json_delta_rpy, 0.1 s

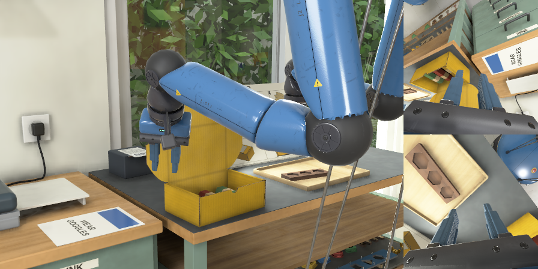R 474 -294 980, 4 3 -100, -77 63 -1, 49. L 384 222 1037, 40 -25 -88, 67 74 9, 30. Base. Camera -389 766 1283, 75 -63 -19, -64 -77 -1

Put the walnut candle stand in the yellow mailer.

{"right": {"position": {"x": 5.3, "y": -26.9, "z": -3.2}, "rotation": {"roll": -0.2, "pitch": 0.5, "yaw": 5.6}}}
